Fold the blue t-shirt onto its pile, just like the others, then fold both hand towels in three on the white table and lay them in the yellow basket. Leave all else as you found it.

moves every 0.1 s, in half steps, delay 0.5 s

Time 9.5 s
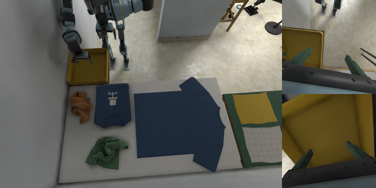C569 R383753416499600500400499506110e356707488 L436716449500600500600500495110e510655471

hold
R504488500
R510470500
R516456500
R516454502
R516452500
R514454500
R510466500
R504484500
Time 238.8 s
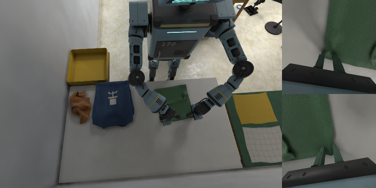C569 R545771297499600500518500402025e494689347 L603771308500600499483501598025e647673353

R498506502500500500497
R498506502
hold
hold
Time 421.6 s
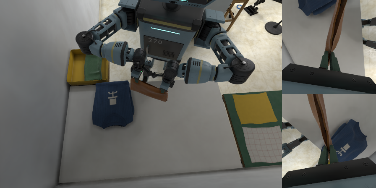C569 R492711355492598481459479411008e424656389 L534711336492598481541520589007e613640332

B505492467
B507489456
B508486447
B509484439
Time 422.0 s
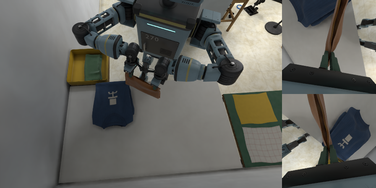C569 R484711362490598482452479415008e417656402 L525711340490598482548521585007e602640330

B510483432
B511481427
B512480424
B512480421
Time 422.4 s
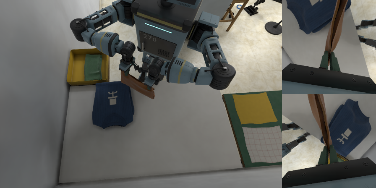C569 R472711368488598483443479420008e409656416 L510711341488598483557521580007e583640322

B511480421
B511480423
B511481426
R500500500 B511482430
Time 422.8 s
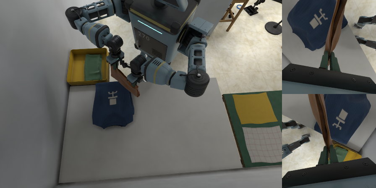C569 R451711382485598486428479434007e398656443 L482711348485598486572520566007e549640314

B510484436
B508486444
B507488453
B506491463
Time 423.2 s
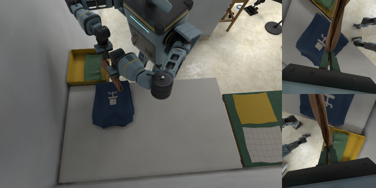C569 R430711404482598490415479452007e394656475 L453711363482598490585520548007e510640315

B504494473
B502496485
hold
hold
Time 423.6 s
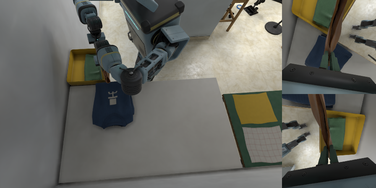C569 R418711423480598493407479469007e396656498 L433711379481598493593520531007e482640320

hold
hold
hold
hold
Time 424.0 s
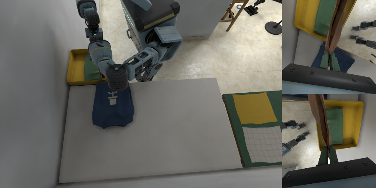C569 R415711431480598494405479475007e397656505 L427711386480598494595520525007e474640323

hold
hold
hold
hold
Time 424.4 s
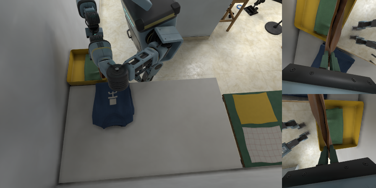C569 R415711431480598495405479475007e397656505 L427711385480598494595521525007e475640323

hold
hold
hold
R490500506499502502500 L487500504499502502500
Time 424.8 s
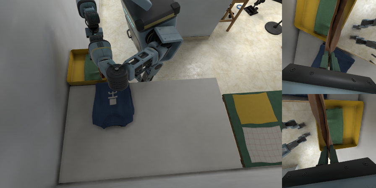C569 R415711431480598495405479475007e397656505 L427711386480598494595520525007e475640323

R479500512499504502500 L472500511499504502500
R464502518500506504500 L455502518498506504500
R455504522499508506500 L443504520499508506500
R451506522499508506500 L438506520499508506500
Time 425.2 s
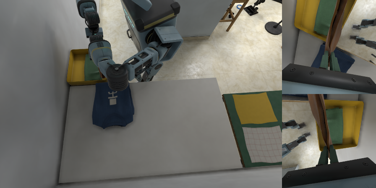C569 R415711431480598495405479475007e397656505 L427711386480598494595520525007e475640323

R451508518499508506500 L439508519499510506500
R452508516499508506500 L438508516498510508500
R451510513499508506500 L439508514498508508500
R452510512499508506500 L439510510499508506500
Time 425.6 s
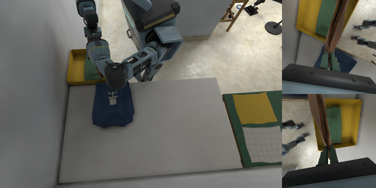C569 R410711434477597495405477478007e398657510 L420711388478597494595522522007e470642328

R451512509499506506500 L438512507499508506500
R448514505499506506500 L437514504501506507500
R445518503499506506500 L435518505501506507500
R447522503497506505500 L436522503498506508500e478516531
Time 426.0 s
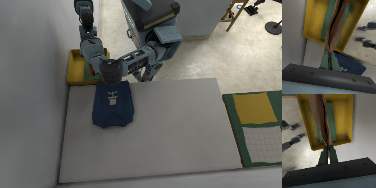C569 R399713438473596496405473484007e398658516 L407713392474596495595527516007e464644334

R449524503499506506500e501506503 L438524503498506508500
R452528503499506506500e499506497 L445526502499506506500
R456530498499504506500 L452530498499506506500
R465544498500502504500 L461544498499504506500
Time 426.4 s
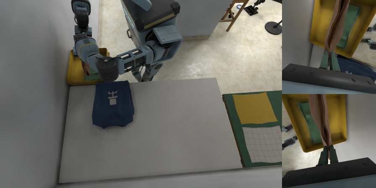C569 R389715439469595497406469488007e399659518 L395715393470595496595530512007e460647338

R470544496498502504500 L469546500
R480542499498502504500 L479544501
R487534500 L487534500
R493520501 L494518499
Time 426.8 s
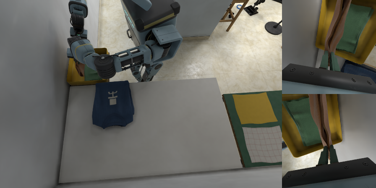C569 R377721440465594497407465492007e399662518 L381721394466594497594534508007e455654346

L500506500500500504500
hold
hold
L500500500
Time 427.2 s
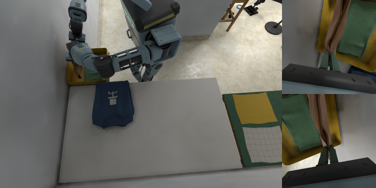C569 R372730439463593497407463493007e399666517 L375730394464593497593536507007e453659349

hold
hold
hold
hold
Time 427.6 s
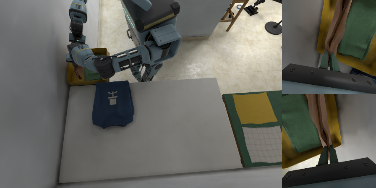C569 R371732440463593497407463494007e399667516 L374732394462593497592538507007e453660349

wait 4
R506504501 L504506500
R511510501 L509512500
R518518500 L516518499498502499500
R522522500 L521522499
R524524501500498500500 L524524501
R524524501 L524524501
R525524504 L524524501
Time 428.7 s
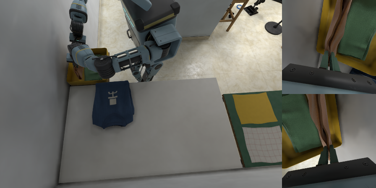C569 R372733440463593497407463493007e399668517 L375734394462593497592538507007e453661349

R526524502 L524524501
R524524501 L524524501500500500500
R524524501 L526522502
R526524502e501508494 L526524502
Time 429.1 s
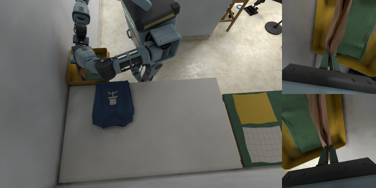C569 R376738440463593497408463493007e399670517 L379738394463593497592537506007e454662347

R526522502 L524524501
R524522501 L526524502501502498500
R526526502501500498500 L527524500
R526524502502500496500 L527524500499500497500
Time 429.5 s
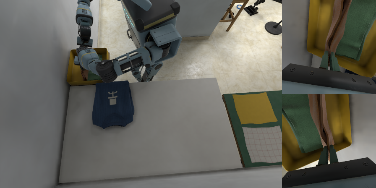C569 R382743440463593497408463493007e399673517 L385743394463593497593537507007e455664345

R526524502 L524524501500500496500
R526524502499500497500 L525524504500500496500
R526524502500500496500 L526526502500500496500
R524524501500502496500 L524524501
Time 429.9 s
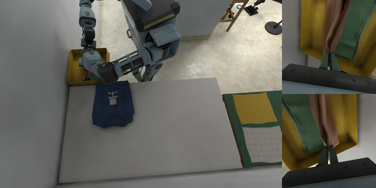C569 R388749440463593497407463492007e400676516 L391749394464593498593536506007e457667342

R524528501500502496500 L522526500500502496500
R522528500499500493500 L522528500500502491500
R522528500501500489500 L522528500501500489500e500508504
R521528502501500489500 L521528502500500491500
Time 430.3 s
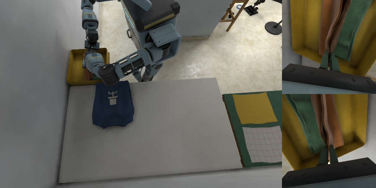C569 R393753441465594497407465492007e400679515 L396754395466594497594534507007e457669342

R520528501501500489500 L521528502500500491500
R517526502500500491500 L517526502500502491500
R512516499501500494500 L511516501502502492500
R506508501 L506508501500500496500
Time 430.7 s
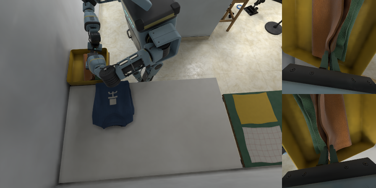C569 R398760441471596498405471493007e401683514 L401760395472596498596528507007e458672342

hold
hold
hold
hold
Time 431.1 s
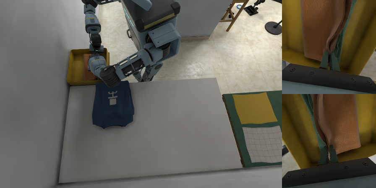C569 R401765441476597498403476492007e402685514 L404765395477597498597523507007e458674342

hold
R504502500499500497540 L504500500502500496540
R511502501499500493540 L511500501501500494540
R517500502501500489540 L518500500500500491539
R517498502501500489529 L520500501501500489500
R520498501499502488500 L520498501502500487500
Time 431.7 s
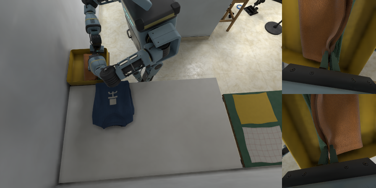C569 R402765441477597499403477492007e402686513 L405766395478597498597522507007e458675343

R520496501499502488500 L518496500501500489500
R518490500501500489500e496490500 L518488500500500491500
R513484500502498492500 L515484501500500491500
R512482499501500494500 L509482500502500492500
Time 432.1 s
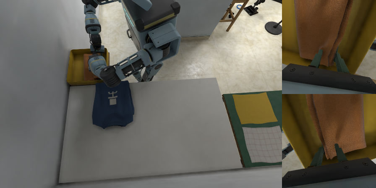C569 R405766441483599499402483492052e402686514 L408766395484599499598516507052e458675342

R506482501500500496500 L507482499
R502482501 L504484500
R502482501 L502484501
R502482501 L500482500
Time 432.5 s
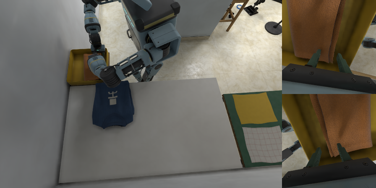C569 R408764442490600499401490493052e402685514 L412764395490600499599510507052e458674342

R500482500 L500480500
R500480500 L500480500
R500480500 L500480500
R500480500 L500480500
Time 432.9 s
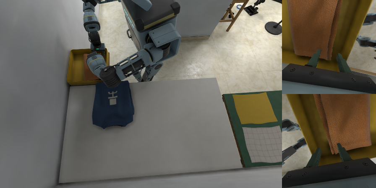C569 R410760442493600499401493492052e402683515 L413760395493600500599507507052e459671340

R500480500 L500480500
R500484500 L501484498
R500488500 L501488498
L500494500
